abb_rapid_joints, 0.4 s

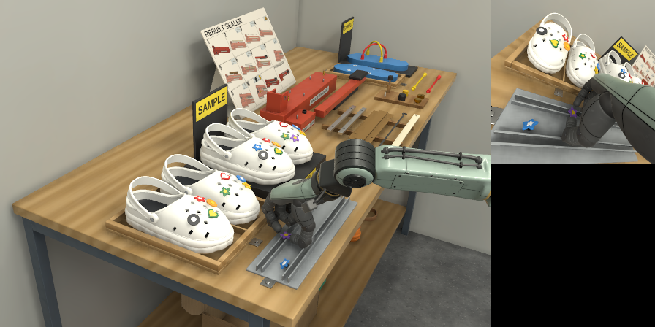R joints -30 0 93 -28 -64 48, 540 182 -13, 4 -1 -100, 98 -20 4, 16, tips 22 32 128, 23 80 131, 8 52 89, -14 48 80. Torso joints 772. Base. Camera 76 963 644, 52 -71 -47, -80 -60 2
MoveAbsJ [-30.2,-0.4,92.9,-28.1,-64.1,48.0], vmax, fine, tool0;
g_MoveTo 15.6;
Set_thumb [22.3,31.6,128.5];
Set_index [22.9,80.1,130.7];
Set_middle [7.9,52.3,89.1];
Set_ring [-13.5,48.4,79.7];
Set_torso [771.5];
Set_base [0.0,0.0,0.0];

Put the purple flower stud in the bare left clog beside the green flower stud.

g_MoveTo 8.4;
Set_thumb [22.3,35.8,128.5];
Set_index [23.9,72.4,130.8];
Set_middle [7.9,52.3,89.2];
Set_ring [-13.5,48.5,79.2];
